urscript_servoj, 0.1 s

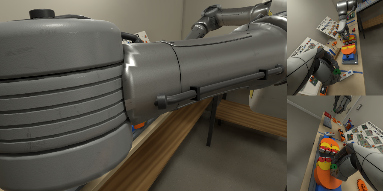R joints 71 54 -94 122 49 -35 35, 542 -56 79, -1 -1 -100, 43 90 -1, 15, tips 16 35 134, 25 65 135, 8 68 135, -11 46 60. L joints 54 88 -65 134 79 -40 8, 520 269 184, 0 0 -100, -58 81 0, 16, tips 16 -33 133, 26 -65 135, 6 -66 135, -11 -47 60. Torso joints 737. Base. Camera 98 682 533, 47 -76 -45, -85 -53 0
servoj([1.2406, 0.9479, -1.6391, 2.1269, 0.8542, -0.6175, 0.6135]) # right
rq_move(218) # right
set_thumb([0.016, 0.035, 0.134]) # right
set_index([0.025, 0.065, 0.135]) # right
set_middle([0.008, 0.068, 0.135]) # right
set_ring([-0.011, 0.046, 0.060]) # right
servoj([0.9474, 1.5357, -1.1264, 2.3415, 1.3860, -0.6915, 0.1391]) # left
rq_move(216) # left
set_thumb([0.016, -0.033, 0.133]) # left
set_index([0.026, -0.065, 0.135]) # left
set_middle([0.006, -0.066, 0.135]) # left
set_ring([-0.011, -0.047, 0.060]) # left
set_torso([0.737])
set_base([0.000, 0.000, 0.0000])

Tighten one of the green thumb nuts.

servoj([1.0877, 0.9154, -1.5113, 2.1771, 0.5776, -0.8791, 0.9870]) # right
rq_move(255) # right
set_thumb([0.019, 0.065, 0.121]) # right
set_index([0.023, 0.051, 0.129]) # right
set_middle([0.006, 0.052, 0.128]) # right
rq_move(253) # left
set_thumb([0.010, -0.048, 0.129]) # left
set_index([0.025, -0.058, 0.133]) # left
set_middle([0.006, -0.058, 0.132]) # left
set_ring([-0.012, -0.046, 0.060]) # left
set_base([0.000, 0.000, -0.0002])
